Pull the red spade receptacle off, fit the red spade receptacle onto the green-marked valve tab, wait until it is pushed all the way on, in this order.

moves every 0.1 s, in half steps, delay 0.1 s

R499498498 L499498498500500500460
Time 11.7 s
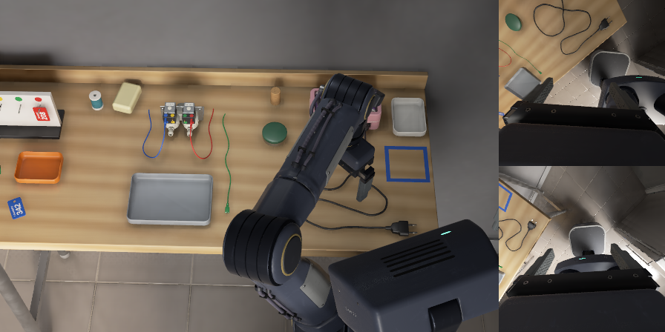C557 R617824421500600500568500427110e614758343 L538825459500600500568500427110e503760389

L486500509500494500460
L467504528500486500460
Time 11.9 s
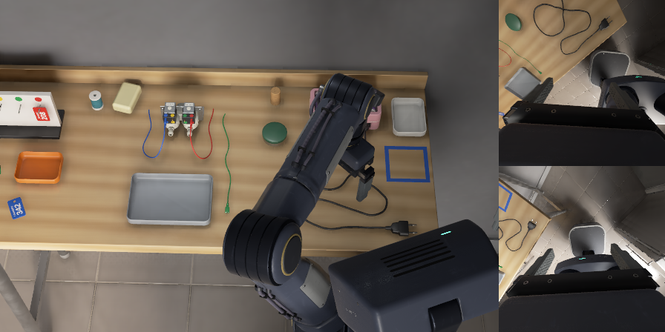C557 R617824421500600500568500427110e614758343 L538825459500600500568500427110e503760389

L446508547500482500500
L432510561500480500500
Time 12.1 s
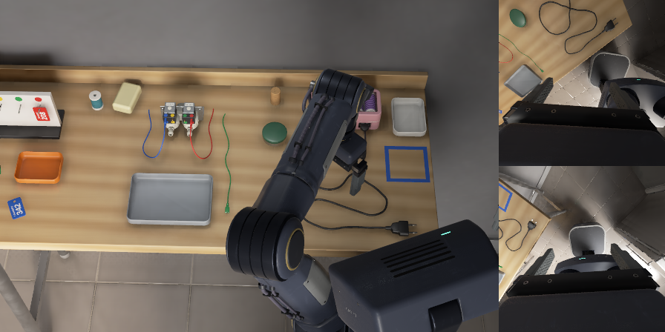C557 R617824421500600500568500427110e614758343 L534826463500600499573499431110e504759390

L425512567503478501500
L423512568503478501460
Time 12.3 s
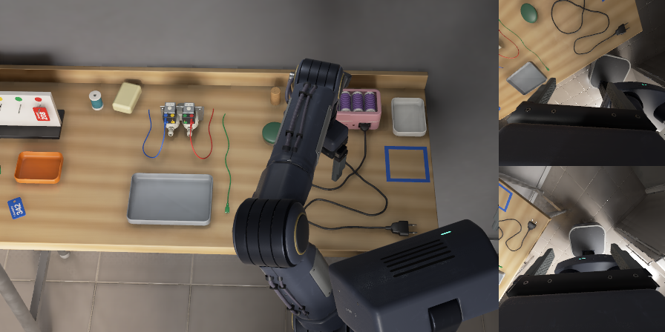C557 R617824421500600500568500427110e614758343 L526827471501600499578499437091e506758394

L423514566501480502460
L425514567501480502460
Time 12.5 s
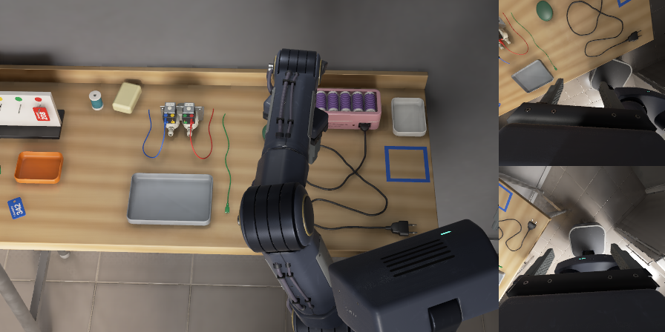C557 R617824421500600500568500427110e614758343 L517829478500600499583499444063e509758400

L423516568502480499460
L425518567502480499473
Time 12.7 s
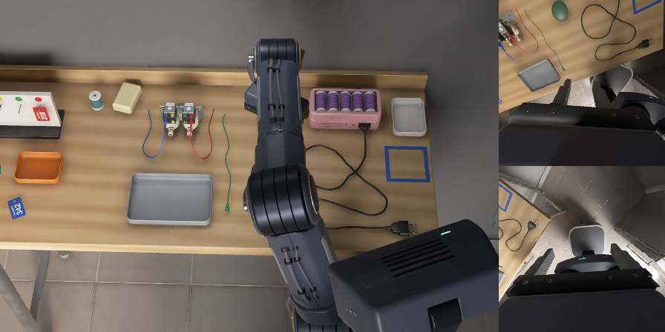C557 R617824421500600500568500427110e614758343 L509831486500600499587499450034e511758407

R501500496 L425520567503480501500
L427522566503480501500
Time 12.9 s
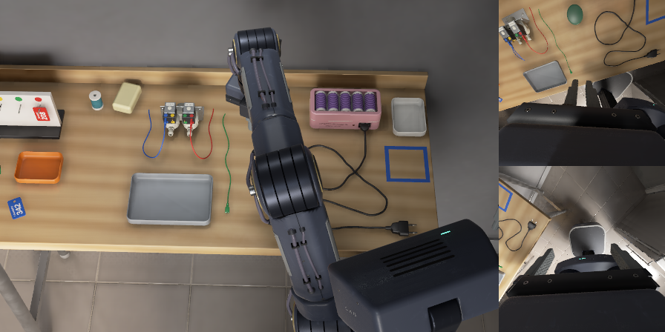C557 R617824421500600500568500427110e614758343 L501833494501600499590499457014e513759416

L425524565501478502500
L423526566501478502500
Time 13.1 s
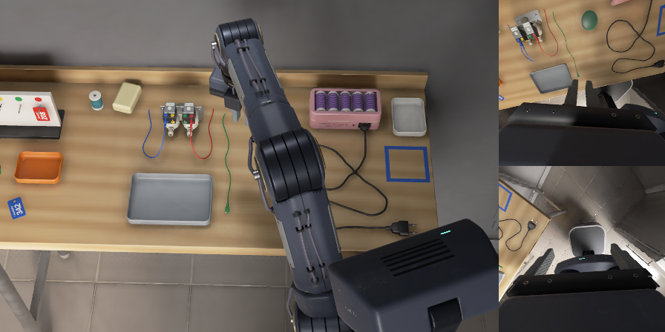C557 R617824421500600500568500427110e614758343 L492835501500600500593499464014e514761425

L427528566502480499500
L428532564502480499500
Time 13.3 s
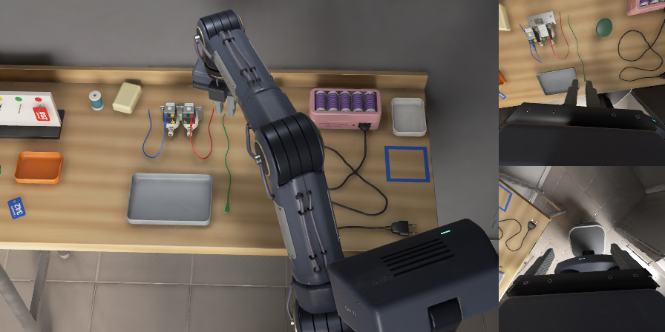C557 R617824421500600500568500427110e614758343 L484839508500600499596500472014e514766435

L428536564503478501500
L432540561503480501500
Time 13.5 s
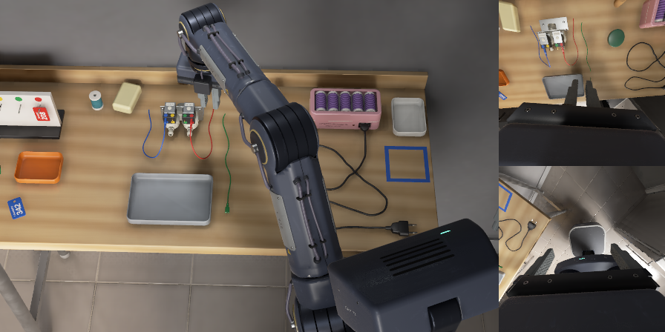C557 R617824421500600500568500427110e614758343 L476842516500600499598499479014e513773445

L440540554500480500500
L454534540500478500500
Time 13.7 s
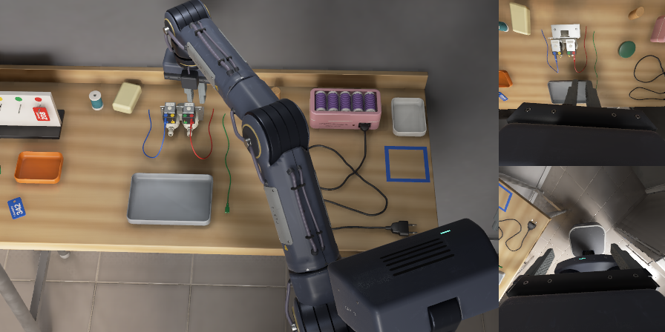C557 R617824421500600500568500427110e614758342 L469847523500600500599500487014e509781453

L472522524503484501500
R501498496
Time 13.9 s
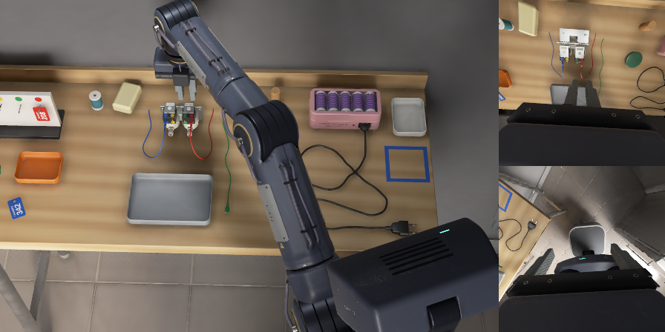C557 R617824421500600500568500427110e614758342 L464851527500600499600500495014e506790459

hold
L501498497
